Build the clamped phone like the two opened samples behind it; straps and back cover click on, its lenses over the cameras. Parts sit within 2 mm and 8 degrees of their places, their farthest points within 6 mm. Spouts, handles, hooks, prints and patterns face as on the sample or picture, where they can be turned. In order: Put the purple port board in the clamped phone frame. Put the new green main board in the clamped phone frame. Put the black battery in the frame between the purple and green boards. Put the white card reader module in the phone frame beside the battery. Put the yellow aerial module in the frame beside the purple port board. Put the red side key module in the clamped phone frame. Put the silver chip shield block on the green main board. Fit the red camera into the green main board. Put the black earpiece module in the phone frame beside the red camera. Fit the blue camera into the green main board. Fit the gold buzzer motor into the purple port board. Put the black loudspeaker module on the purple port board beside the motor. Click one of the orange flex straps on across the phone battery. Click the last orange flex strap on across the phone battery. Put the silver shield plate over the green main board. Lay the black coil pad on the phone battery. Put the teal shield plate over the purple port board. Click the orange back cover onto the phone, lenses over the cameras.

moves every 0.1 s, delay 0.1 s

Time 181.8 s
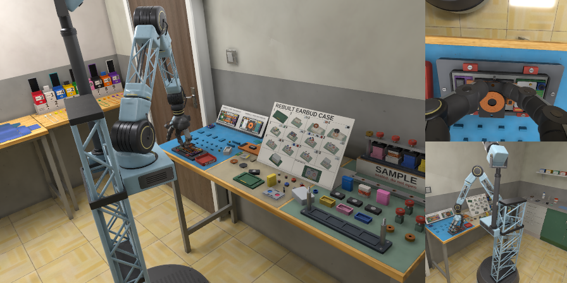C524 R439696693501600500437500577018t500477676i530618661m500518678r470616664e434526637

hold
hold
hold
R500502501
R500504501
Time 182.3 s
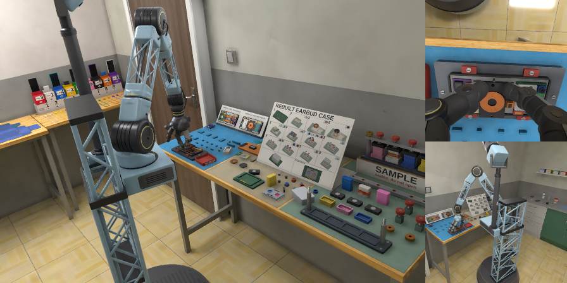C524 R438697693500600500437500577018t500477676i530618661m500518678r470616664e434526638

R500506501
R500505501500501500500
R500504500
R501503500
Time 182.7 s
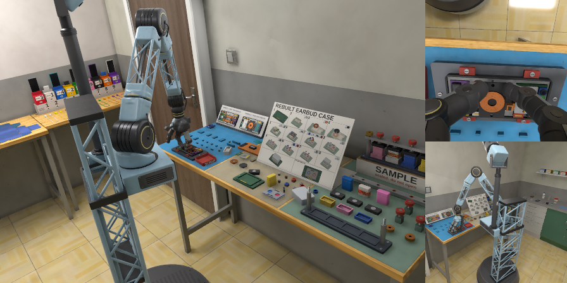C524 R438699694500600500437500578018t500477676i530618661m500518678r470616664e434528640

hold
R500501500
R500501500
hold
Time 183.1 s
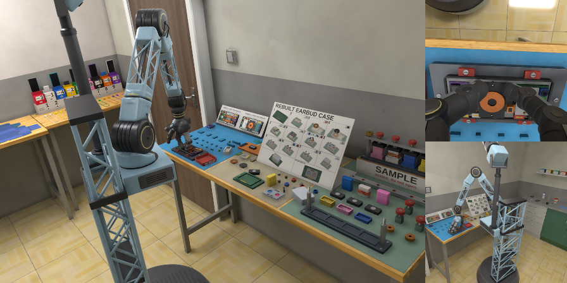C524 R438700694500600500437500578018t500477676i530618661m500518678r470616664e434528640

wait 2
Ri500501500m500499499r500503498
Rt500500499i500502499m500501500
Rt500499500i500504497m500503500r500505496
Ri500505496m500504500r500506495
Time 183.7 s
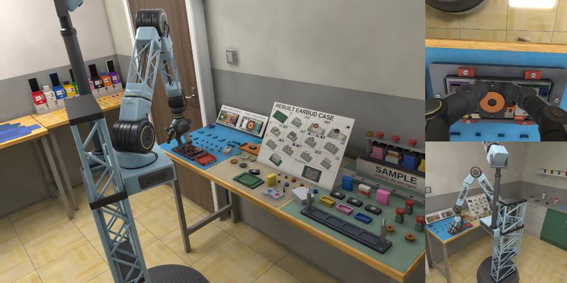C524 R438700694500600500437500578018t500477676i530619661m500518678r470617664e434528641

Rr500506494
Rm500504500
R500497500t500499500r500503497
R501494500r500505496
